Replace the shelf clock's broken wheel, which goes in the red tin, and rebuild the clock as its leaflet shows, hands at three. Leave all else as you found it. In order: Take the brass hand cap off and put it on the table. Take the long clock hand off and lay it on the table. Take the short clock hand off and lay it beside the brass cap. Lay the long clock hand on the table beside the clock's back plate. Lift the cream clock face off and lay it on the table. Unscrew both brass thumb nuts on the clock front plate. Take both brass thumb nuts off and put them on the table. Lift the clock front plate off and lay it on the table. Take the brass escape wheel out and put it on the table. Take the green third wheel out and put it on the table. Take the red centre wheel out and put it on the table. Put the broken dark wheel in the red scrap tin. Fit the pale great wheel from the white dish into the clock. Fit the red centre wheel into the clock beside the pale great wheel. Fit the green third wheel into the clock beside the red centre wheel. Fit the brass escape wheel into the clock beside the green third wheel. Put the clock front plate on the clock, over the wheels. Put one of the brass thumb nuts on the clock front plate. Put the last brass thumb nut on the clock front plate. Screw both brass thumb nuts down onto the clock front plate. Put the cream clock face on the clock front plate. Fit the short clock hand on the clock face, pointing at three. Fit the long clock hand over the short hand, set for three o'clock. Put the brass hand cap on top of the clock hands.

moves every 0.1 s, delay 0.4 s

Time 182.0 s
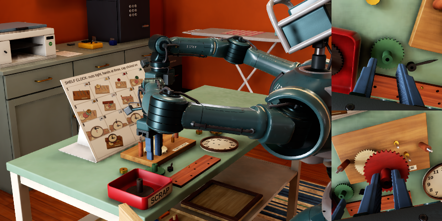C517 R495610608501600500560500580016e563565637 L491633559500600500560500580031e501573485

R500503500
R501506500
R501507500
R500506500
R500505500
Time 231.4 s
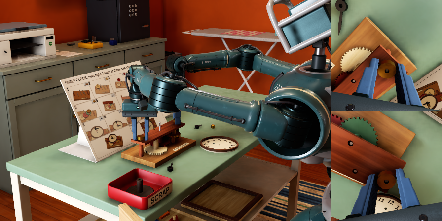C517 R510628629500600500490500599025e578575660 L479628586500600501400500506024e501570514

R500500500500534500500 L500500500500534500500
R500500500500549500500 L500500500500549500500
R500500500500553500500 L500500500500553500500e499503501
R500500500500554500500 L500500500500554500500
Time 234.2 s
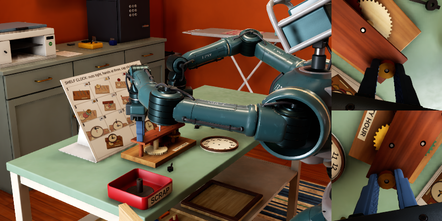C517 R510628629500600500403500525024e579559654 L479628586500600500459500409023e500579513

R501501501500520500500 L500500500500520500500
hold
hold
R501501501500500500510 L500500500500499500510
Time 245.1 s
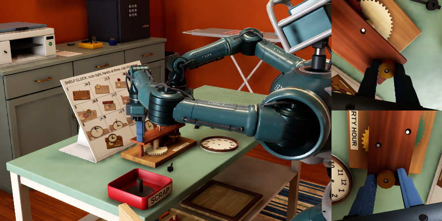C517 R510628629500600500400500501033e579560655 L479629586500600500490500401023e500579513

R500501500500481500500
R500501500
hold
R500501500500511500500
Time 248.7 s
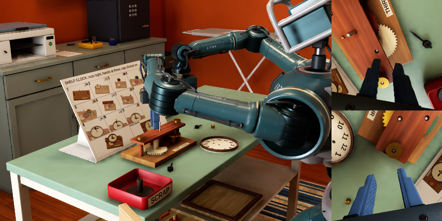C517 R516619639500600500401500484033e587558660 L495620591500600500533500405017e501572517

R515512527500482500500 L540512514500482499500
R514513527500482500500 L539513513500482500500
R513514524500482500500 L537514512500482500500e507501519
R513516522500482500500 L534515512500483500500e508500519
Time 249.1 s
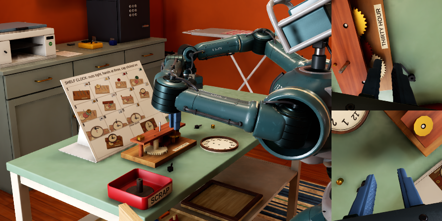C517 R523624652500600500411500455033e595562667 L514624598500600500560500420017e503573523

R512517520500482500500 L531516511500483500500e508502518
R509517518501483500500 L526516509500482499500e507504516
R507517514501483500500 L521516507500482499500
R505517510500482500500 L515516505500483500500
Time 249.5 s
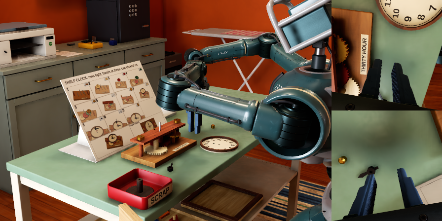C517 R529631663500600499426499433033e602567671 L530631603499600500579500439017e506574531

R504516506500481500500 L509516503500481500500
R501509503500471500500 L504510501500473500500
R500503500500459500500e500501500 L501503500500464500500
R500500500500454500500 L500500500500460500500
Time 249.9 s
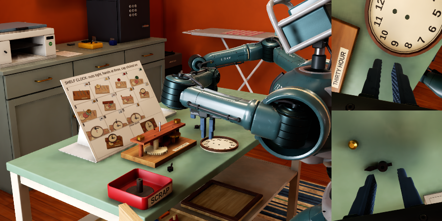C517 R531637668500600500444500417033e605571674 L538637606500600500591500459017e509576537

R500499500500453500500 L499499500500459500500e500494498
R500500500500453500500 L499500500500459500500
R500500500500453500500 L500500500500459500500
R500500500500453500500 L500500500500459500500
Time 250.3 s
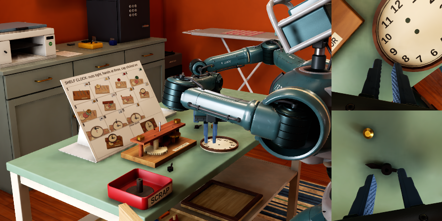C517 R532640669500600500497500400033e605572674 L539640606500600500600500508017e509577538

R500500500500456500500 L500500500500462500500e501492499
R500500500500473500500 L500500500500477500500
hold
R500500500500499500500 L500500500500499500500
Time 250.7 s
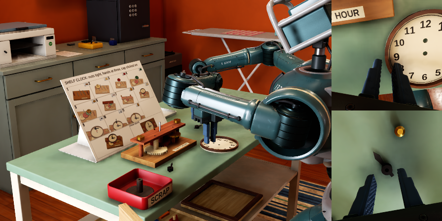C517 R532640669500600500563500423033e605574675 L539640606500600500576500565017e509575538

hold
hold
L501509500
L501517499
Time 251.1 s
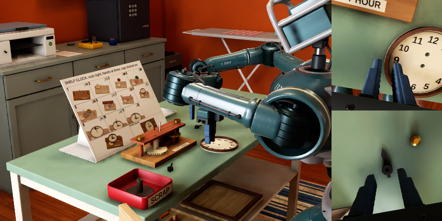C517 R532640669500600500580500440033e606575675 L539640606500600500561500580017e510573538

L500518499
L500513500
L500507500
hold
hold
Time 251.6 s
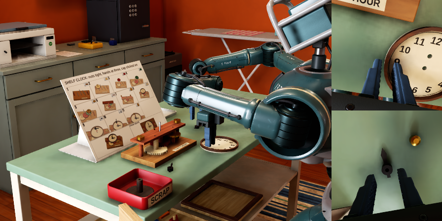C517 R532640669500600500580500440033e606575675 L539644606500600500561500579017e509576539

hold
L500500500500500500483
hold
hold
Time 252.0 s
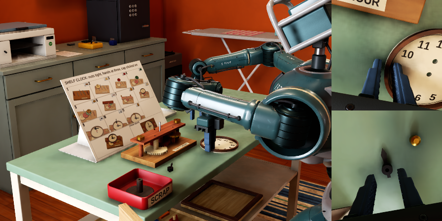C517 R532640669500600500580500440033e606575675 L539647606500600500561500579017e509577539

hold
hold
hold
L500494501
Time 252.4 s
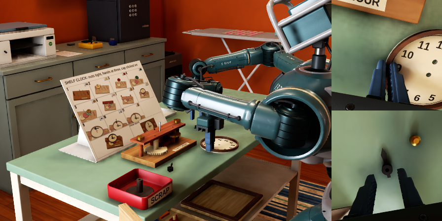C517 R532640669500600500580500440033e606575675 L539647606500600500561500579005e509577539

L500482501
L499471500
L496465498
L487463497
L476464494
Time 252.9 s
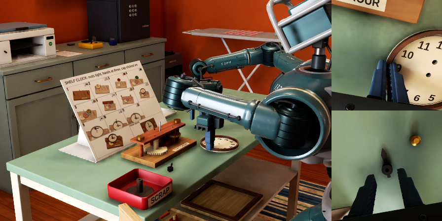C517 R532640669500600500580500440033e606575675 L539642607500600500561500579005e509575539

L466467492e495485481
L459472491500499500500e494488479
L456477490e494493481
L454481489e494496481
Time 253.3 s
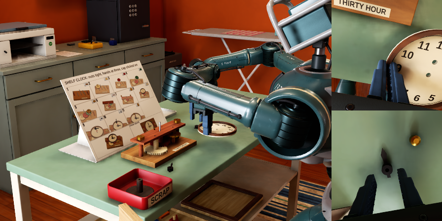C517 R532640669500600500580500440033e606575675 L533628605500600500561500579005e508569534

L453485488e495498484
L452488488e496499487
L452491488500499501500
L452495489
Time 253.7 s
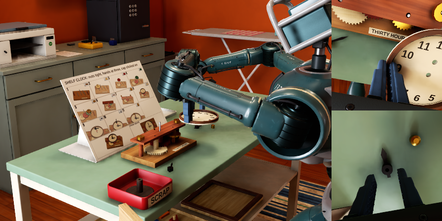C517 R532640669500600500580500440033e606575675 L514617600501600500560500580005e506565526

L460503491
L472511493
L485511496500499500500
L494505499
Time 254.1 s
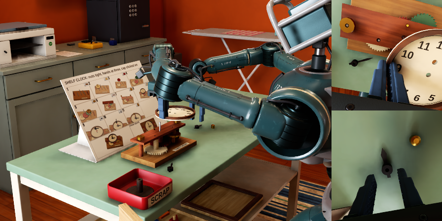C517 R532640669500600500580500440033e606575675 L493613595500600500560500580005e504566521

L499501500
hold
hold
L501503500
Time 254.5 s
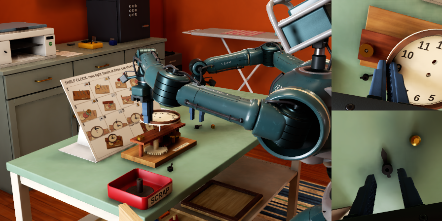C517 R532640669500600500580500440033e606575675 L485616593500600500559500581005e503568521

L501506500500499500500
L500507500
L500506500
L500505500
L500505500
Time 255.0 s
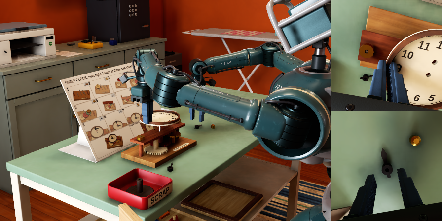C517 R532640669500600500580500440033e606575675 L485617593500600500559500581005e503569520

hold
L500501500
hold
hold
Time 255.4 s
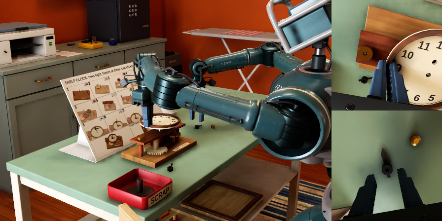C517 R532640669500600500580500440033e606575675 L485620593500600500558500581005e503570520

R501510500 L500509500
R501519500500501500500 L500516500e499504498
R501519500 L500517500
R501513500 L500512500
R501508500 L500507500
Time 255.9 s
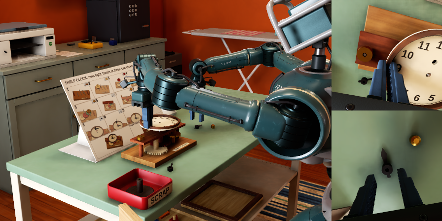C517 R532641669500600500580500440033e606575675 L485622593500600500558500581005e502571520

hold
hold
hold
R500500500500500500467 L500501500500500500513
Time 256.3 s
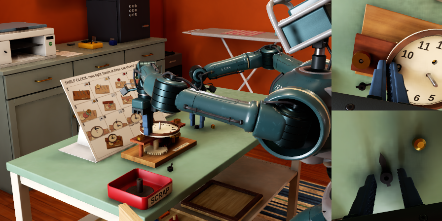C517 R532648669500600500580500439033e605578675 L485627593500600500558500581005e502573520

hold
hold
hold
hold
hold
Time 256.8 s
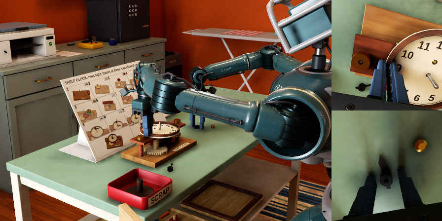C517 R532648669500600500580500439020e605578675 L485627593500600500558500581005e502573520

hold
hold
R499493500e499494499 L500494500500500500516
R499482499e501490499 L500482500
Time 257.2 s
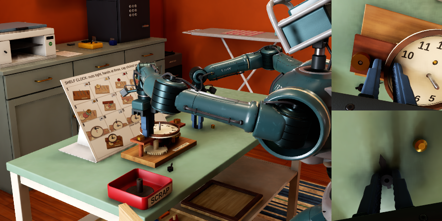C517 R532648669500600500580500439017e605578675 L485628593500600500558500581018e502573520

R496471493e497486497 L501478499500504500500
R490466484 L502483497500511500500
R484467475 L505492493500516500500
R480471469 L507497490500518500500
R478474465 L510500487500518500500
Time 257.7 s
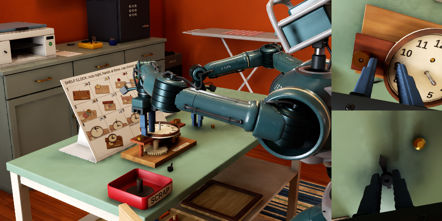C517 R531640668500600500579500439017e605574674 L485622593500600500560500580034e503570520

R477478463500499500500 L512503483500517500500
R476480461 L514507481500517500500
R476483460 L515509480500517499500
R475485460 L515512480500517499500e497503478
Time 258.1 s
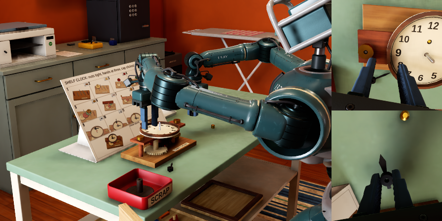C517 R523627655500600500580500439017e596568670 L489620589500600500579500562034e502570515

R475486460 L515514480500517500500
R475488460 L515515480500517500500
R475491460e472493469 L514517481500517499500
R475493459 L512518483500517499500
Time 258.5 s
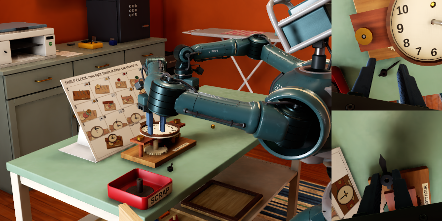C517 R513619637500600500580500440017e583564660 L495624580500600500592500539034e500571505

R475495461 L511520485499517500500
R479501467 L508520489499516500500
R486508477 L505519494500516500500
R492509487500499501500 L503514497500512500500
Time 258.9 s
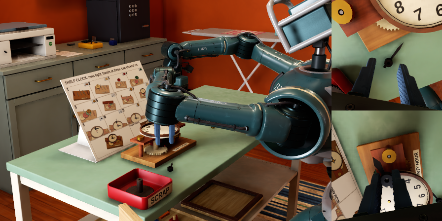C517 R503615621501600500580500440017e571561647 L500630573500600501599500517034e499575496

R497505495 L501507499500505500500
hold
hold
hold
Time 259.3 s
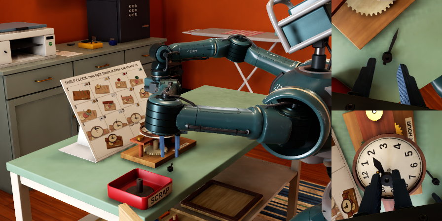C517 R495617608500600500580500440017e564563637 L504639569500600500600500491034e499579494

L500509498500502500500
L500518497500504500500
L500519498
L500514500
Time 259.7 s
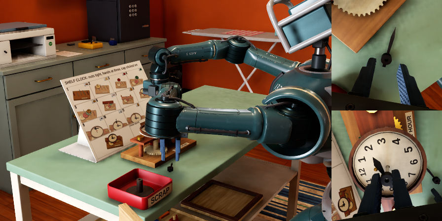C517 R495617608500600500581500441017e564564637 L503640569500600500599500490034e499580494

L500507500
hold
hold
R500497500500505500500
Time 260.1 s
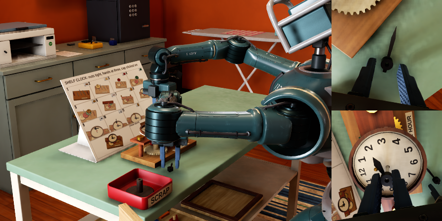C517 R495617608500600500581500441017e564564637 L503647568500600500599500487034e498583493

R500495500500511500500
R500496500500514500500
R499500499500515500500
R499503499500515500500
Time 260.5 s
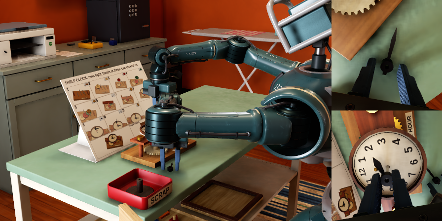C517 R495616608500600500579500438017e564563637 L503647568500600500599500487034e498583493

R500504500500514500500
R500503500500508500500
R500501500
hold
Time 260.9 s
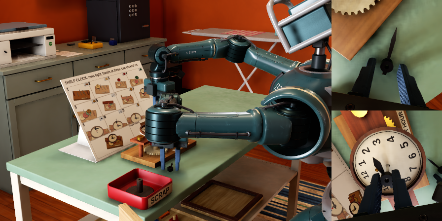C517 R494616608500600500561500421017e564563636 L503647568500600500599500487034e498583493

R500500500500500500500
hold
R501503500
R501506499
R501507499500501500500
R500506500
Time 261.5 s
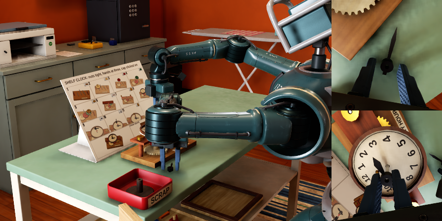C517 R494617608500600500557500418017e564563636 L503647568500600500599500487034e498583493

R500506501
R500505500
R500503500
hold
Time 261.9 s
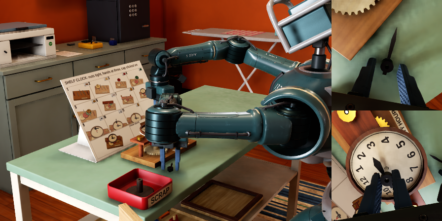C517 R495619607500600500557500418017e563564637 L503647568500600500599500487034e498583493

hold
hold
R500507499
R500514499
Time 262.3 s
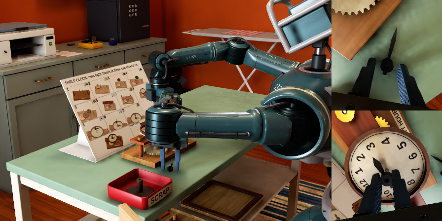C517 R495621608500600500557500418016e563565637 L503647568500600500599500487034e498583493

R500515500
R500511500
R500506500
hold
hold
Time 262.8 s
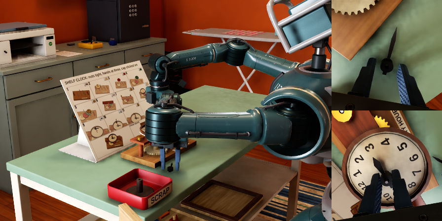C517 R495625607500600500557500418016e563567638 L503647568500600500599500487034e498583493

R500500500500500500516 L500500500500500500467
hold
hold
hold
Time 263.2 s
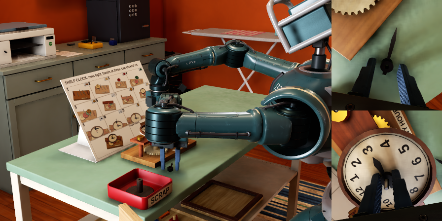C517 R495627607500600500557500418016e563567638 L503647568500600500599500487034e498583493

hold
hold
R500493500
R500481500
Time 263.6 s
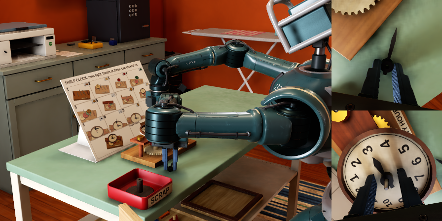C517 R495627607500600500557500418032e563567638 L503647568500600500599500487018e498583493

R500473500500498500500
R501474501500494500500
R503480504500490500500 L500494500e501492500
R507487509500485500500e508492507 L500481500e500488499
R513493515500482500497 L500469501500498500500e501487498
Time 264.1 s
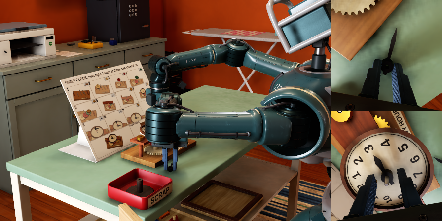C517 R495621607500600500557500418032e563564637 L503647568500600500599500487018e498583493

R518497520500481500500 L500462503500493500500e502481502
R522501525500481499500 L499460507500488500500
R526502530500482499500 L497458513500484500500
R529504533500482500500 L495461519500482499500
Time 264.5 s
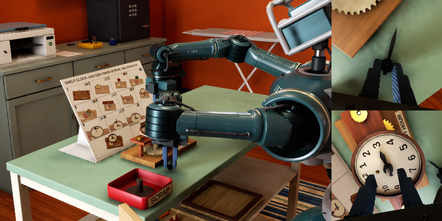C517 R497614610500600500571500430032e567561641 L503641568500600500599500487018e499579493

R531507536500481500500 L495467525499481500500
R533509538500481499500 L494474530499481500500
R534510539500481499500e537506529 L493480533500482500500
R534511539500481499500 L492486534501482501500
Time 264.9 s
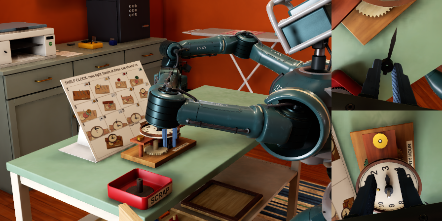C517 R507614622500600500588500453030e578562654 L503624572500600501600500507018e500571498

R534513539500481499500 L492491534501481501500
R534516538500481499500 L493496534500481500500
R532516536500482500500 L493500532500482500500
R530516533500482500500 L494504528500482501500e511498528
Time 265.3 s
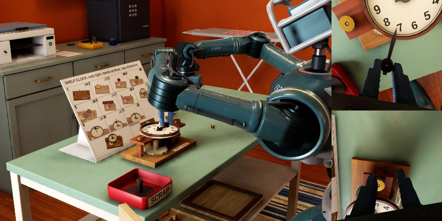C517 R522618639500600500598501480029e594565667 L500613585501600500594500535018e502566513

R527517530500481499500 L495508524501482501500
R523519527500481499500 L496510518501482501500
R519520522500481500500 L497513511500484500500
R514519517500481500500e516506503 L498511506500488500500
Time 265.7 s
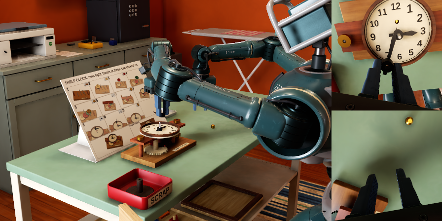C517 R538626657500600500599500512029e611571676 L496612601501600499578500563018e507565527

R509519510500482500500 L499506502
R505514505500487500500
R502507502500494500500 L500500499
hold
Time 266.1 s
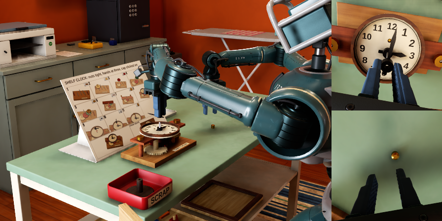C517 R546633666500600500593500537029e621576678 L495616607501600500562500578018e508567533

hold
hold
L500503500
L500506499500499500500
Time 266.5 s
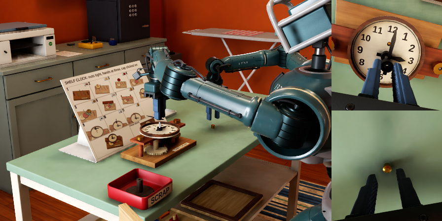C517 R548638669500600500586500551029e622578678 L495617607500600500560500580018e508567533

L500508499
L500507500
L500506500
L499507500
R500500500
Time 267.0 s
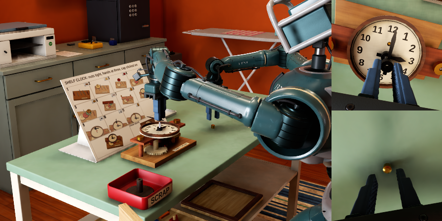C517 R548638669500600500586500551029e622577678 L495618606500600500559500581018e508568533

hold
hold
R501511500 L499507501
R501521500 L499513501
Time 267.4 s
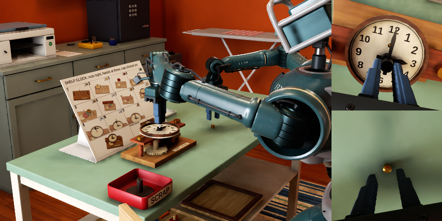C517 R548638669500600500586500551029e622577678 L495621606500600500559500580018e507570532

R500523500 L499511501
R500517500
R500509500
R500503500
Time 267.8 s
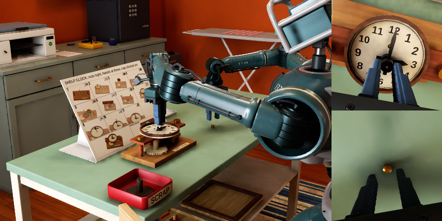C517 R548643668500600500586500551029e622579678 L495624606500600500559500580018e507571533

hold
hold
R499500500500500500470 L499503500500500500515
hold
